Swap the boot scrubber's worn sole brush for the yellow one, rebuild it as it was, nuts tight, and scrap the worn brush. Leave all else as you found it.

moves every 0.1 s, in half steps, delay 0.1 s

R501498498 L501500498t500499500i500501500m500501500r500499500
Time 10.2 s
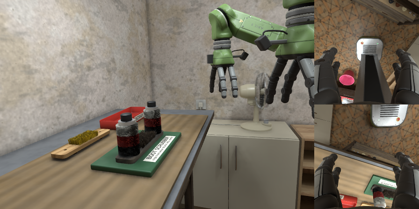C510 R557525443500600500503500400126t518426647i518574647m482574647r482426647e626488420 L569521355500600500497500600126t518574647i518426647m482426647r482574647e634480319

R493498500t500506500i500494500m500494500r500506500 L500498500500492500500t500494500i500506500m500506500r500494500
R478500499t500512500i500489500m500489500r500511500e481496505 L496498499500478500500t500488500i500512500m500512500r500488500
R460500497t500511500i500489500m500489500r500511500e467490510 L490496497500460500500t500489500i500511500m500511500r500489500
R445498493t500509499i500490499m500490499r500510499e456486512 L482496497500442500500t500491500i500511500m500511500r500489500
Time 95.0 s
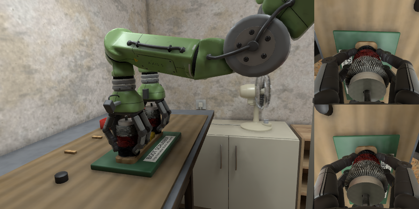C510 R493550427500600501594501467040t519472646i518528645m482528646r482472646e570491431 L477550385499600500406499534040t519528646i518472646m482472646r482528646e543493344

Rt500505498i501492498m501492498r501508498 Lt500495499i501508498m501508498r501491498
R503500500t500499500i500501500m500501500r500499500 Lt500501500i500499500m500499500r500501500
Rt500499500i500501500m500501500r500499500 Lt500501500i500499500m500499500r500501500
Rt500499500i500501500m500501500r500499500 Lt500501500i500499500m500499500r500501500
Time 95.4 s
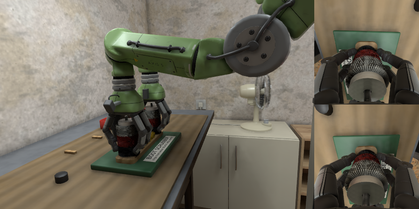C510 R493550427500600501594501467044t519470646i518530646m482530646r482470646e570491431 L477550385499600500406499534043t519530646i518470646m482470646r482530646e543493344

Rt500498500i500501500m500502500r500499500 Lt500502500i500498500m500498500r500501500
R500496500t500495500i500505500m500505500r500494500 Lt500505500i500494500m500495500r500505500
R500486500t499491500i500510500m500509500r500490500 L501486498t499509500i500490500m500491500r500509500
R503470500498500499500t499493501i500508501m500507501 L501468498501500498500i500492500m500493500r500509500
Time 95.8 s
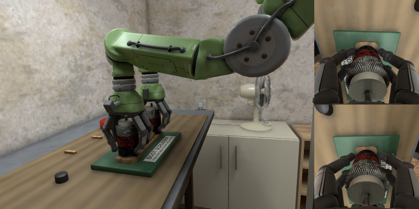C510 R493549427500600501594501467051t519466646i518533646m482533646r482467646e570491431 L478550384499600500406499534051t519534646i518466646m482467646r482533646e543493344

R503450500i500504501r500496501 L500440500t500504500i500496500r500505500
R503432500r500499500 L502418501r500501500
R502416501 L500406500498498499500i500500501m500500501
R502412501500498500500t500501500 L494408498498490499500
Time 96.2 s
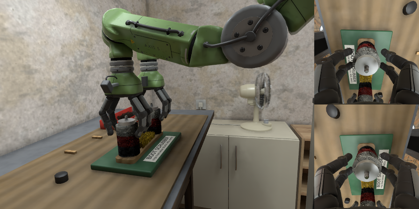C510 R493538427500600500594500467063t518460647i518539647m482539647r482461647e569487431 L477536385499600501406499534063t519539646i518461646m482461646r482539646e542490344

R497428510500490500500 L469432491500470500500
R493452525500480500500 L445462483500446500500
R489476547500466500500 L415486473498420499500
R483492565501450498500 L393498466498400499500
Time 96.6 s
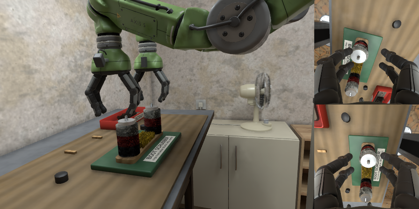C510 R492524430499600500597501477062t518461647i518539647m482539647r482461646e567481431 L469524382500600500400500506063t519539646i518461647m482461647r482539646e536484347

R478506581501434498500 L389508461500390500500
R479518587500424500500e484488511 L398518459500388503500e424508507
R485540579502418501500 L414536462500386503500
R492562567502418501500 L431554462499386502500
